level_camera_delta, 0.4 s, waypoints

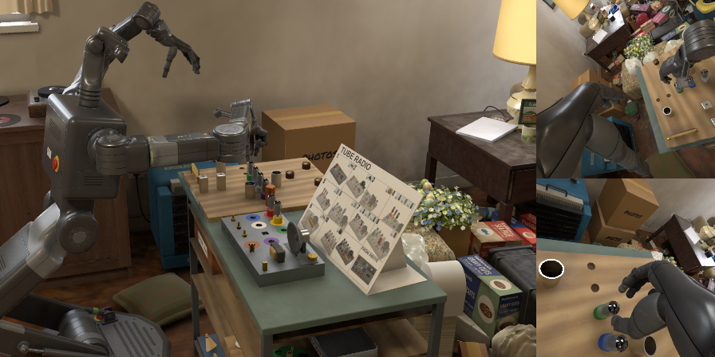R -55 892 2312, 0 100 0, 36 0 93, 36, tips 15 22 125, 24 73 126, 6 72 125, -10 40 66, -21 40 59. L -291 602 2332, 0 100 0, -88 0 -47, 96, tips 15 12 123, 21 -106 124, 4 -106 125, -13 -107 122, -28 -104 102. Base. Camera 1006, 0 39 92, 100 -1 0

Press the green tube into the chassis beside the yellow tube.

R500517499500499499495t500504500i500496500m500497500r500500499l500500500 L500500500500500500500 B500500500
